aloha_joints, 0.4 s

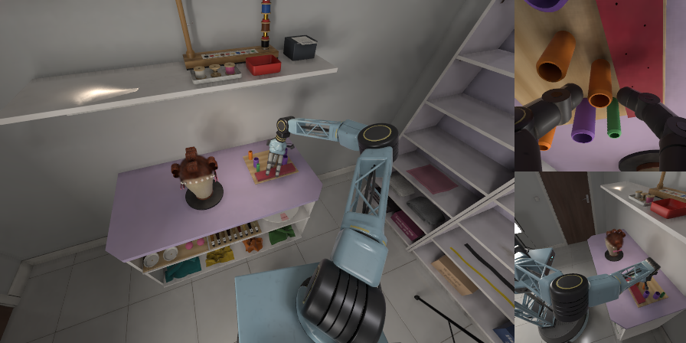R joints 41 79 65 80 -61 59 -145, 855 -24 80, 4 26 -96, -99 14 0, 37, tips 0 -31 176, 30 120 161, 0 29 178, -30 125 157. Torso joints 548. Base. Camera 18 191 938, 66 -10 -74, -15 -99 0
[0.719, 1.380, 1.142, 1.389, -1.057, 1.028, -2.532, 0.24, 0.000, -0.031, 0.176, 0.030, 0.120, 0.161, 0.000, 0.029, 0.178, -0.030, 0.125, 0.157, 0.548, 0.000, 0.000, 0.000]

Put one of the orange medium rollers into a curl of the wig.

[0.720, 1.381, 1.142, 1.389, -1.057, 1.027, -2.532, 0.15, 0.000, -0.024, 0.176, 0.030, 0.124, 0.157, 0.000, 0.021, 0.178, -0.030, 0.124, 0.158, 0.548, 0.000, 0.000, 0.000]
